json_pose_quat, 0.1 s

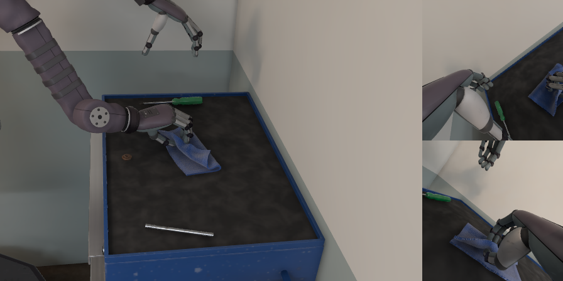R 678 -107 31, 55 16 -82, 79 22 58, 18, tips 16 28 138, 21 60 140, 4 61 140, -13 59 136, -28 61 121. L 675 60 204, 0 0 -100, -100 0 0, 114, tips 15 24 137, 21 -109 141, 4 -109 141, -13 -110 136, -28 -111 118. Camera 506 -1236 763, 19 82 -54, 98 -18 7
{"right": {"position": [0.678, -0.107, 0.031], "rotation": [0.182, 0.576, 0.760, 0.241], "gripper": 0.018, "thumb": [0.016, 0.028, 0.138], "index": [0.021, 0.060, 0.140], "middle": [0.004, 0.061, 0.140], "ring": [-0.013, 0.059, 0.136], "little": [-0.028, 0.061, 0.121]}, "left": {"position": [0.675, 0.060, 0.204], "rotation": [0.001, 0.707, -0.707, -0.001], "gripper": 0.114, "thumb": [0.015, 0.024, 0.137], "index": [0.021, -0.109, 0.141], "middle": [0.004, -0.109, 0.141], "ring": [-0.013, -0.110, 0.136], "little": [-0.028, -0.111, 0.118]}}

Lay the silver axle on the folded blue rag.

{"right": {"position": [0.668, -0.110, 0.032], "gripper": 0.013, "thumb": [0.016, 0.030, 0.139], "index": [0.021, 0.059, 0.139], "middle": [0.004, 0.060, 0.140], "ring": [-0.013, 0.057, 0.136], "little": [-0.028, 0.059, 0.121]}, "left": {"position": [0.674, 0.060, 0.204], "rotation": [0.000, 0.707, -0.707, 0.000]}}
